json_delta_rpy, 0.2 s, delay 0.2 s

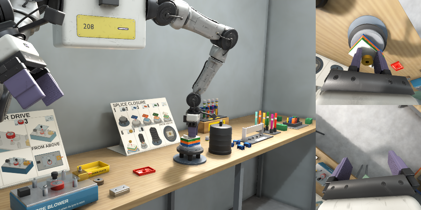R 545 -285 438, 34 46 -82, 88 -46 10, 94. L -100 512 140, 0 0 -100, 70 -72 0, 33. Base. Camera 1092 -363 502, -86 48 -15, 49 87 1

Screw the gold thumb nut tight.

{"left": {"position": {"x": -5.7, "y": 0.5, "z": 0.2}, "rotation": {"roll": 0.0, "pitch": 0.0, "yaw": 25.4}}}
